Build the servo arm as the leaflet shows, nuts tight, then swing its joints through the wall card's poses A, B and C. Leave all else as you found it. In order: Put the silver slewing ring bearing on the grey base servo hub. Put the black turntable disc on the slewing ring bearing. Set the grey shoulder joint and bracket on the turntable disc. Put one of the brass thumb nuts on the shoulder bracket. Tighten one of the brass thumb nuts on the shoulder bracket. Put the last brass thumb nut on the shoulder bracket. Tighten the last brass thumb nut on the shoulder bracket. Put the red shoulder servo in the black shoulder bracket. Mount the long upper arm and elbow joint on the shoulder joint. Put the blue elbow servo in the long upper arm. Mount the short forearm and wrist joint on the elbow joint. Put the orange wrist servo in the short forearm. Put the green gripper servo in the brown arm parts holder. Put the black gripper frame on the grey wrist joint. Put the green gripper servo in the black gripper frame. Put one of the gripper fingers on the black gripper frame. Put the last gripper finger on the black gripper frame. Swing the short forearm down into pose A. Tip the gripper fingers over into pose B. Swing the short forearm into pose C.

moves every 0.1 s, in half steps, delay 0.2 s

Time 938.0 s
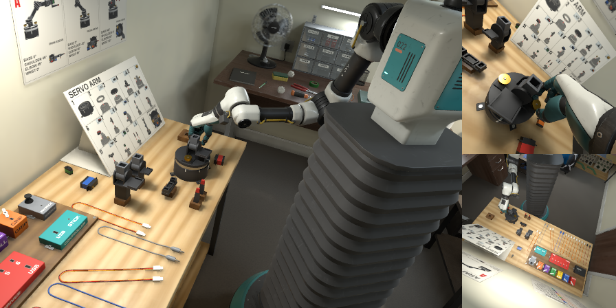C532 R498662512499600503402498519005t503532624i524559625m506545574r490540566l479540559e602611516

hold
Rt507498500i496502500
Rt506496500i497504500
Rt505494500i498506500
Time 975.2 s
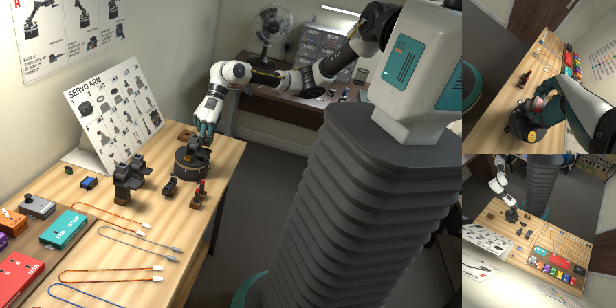C532 R506647495501600500469500405034t515520624i524568626m506569626r490542556l478542551e588599535

R500504498
hold
hold
hold
R499498498500500502500
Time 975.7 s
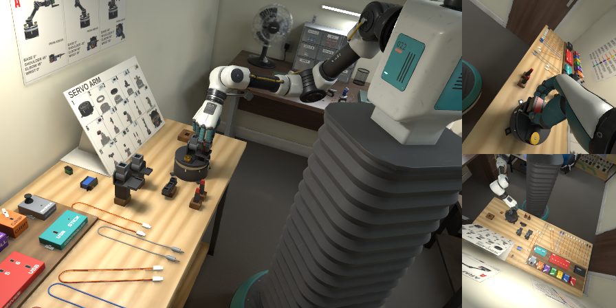C532 R506650495501600500469500405034t515520624i524568626m506569626r490542556l478542551e588600534

R497502495
R497506495500498502500
R499506498
R500506498
R500506498
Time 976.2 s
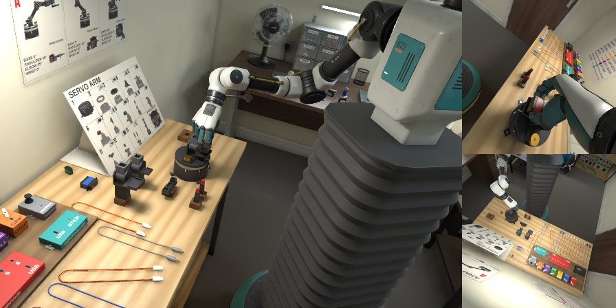C532 R505651494500600499470499405034t515520624i524568626m506569626r490542556l478542551e588600533

R500508498
R500508498
R500508498
R500508498
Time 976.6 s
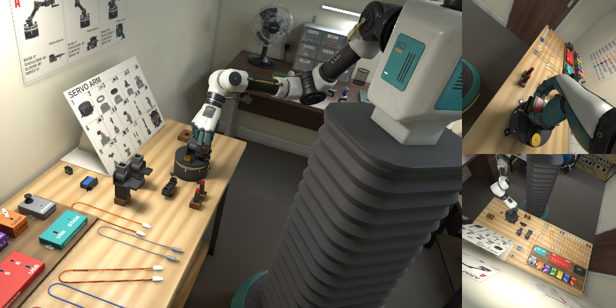C532 R505654494499600499470499405034t515520624i524568626m506569626r490542556l478542551e588601532

R500508498
R500508498
hold
hold
